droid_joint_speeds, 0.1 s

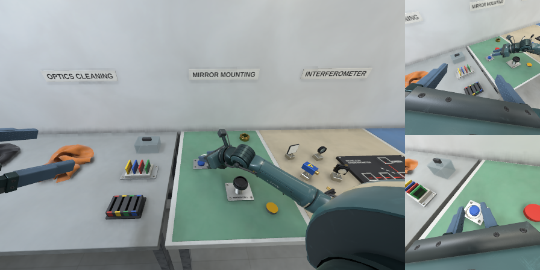R joints 13 43 -21 110 -148 48 18, 548 -254 70, 79 23 -57, 28 -96 -1, 37. L joints 41 38 -9 134 -109 86 -5, 435 136 336, 59 -65 -48, -80 -55 -24, 110. Torso joints 436. Base. Camera 109 -37 528, 74 -34 -58, -42 -91 0

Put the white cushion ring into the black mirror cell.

[-0.81, 0.79, 0.53, 0.70, 0.39, -0.28, 0.18, 0.71, 0.02, 0.00, 0.00, -0.01, 0.01, 0.01, 0.00, 0.00, -0.007, 0.000, 0.000, 0.00]
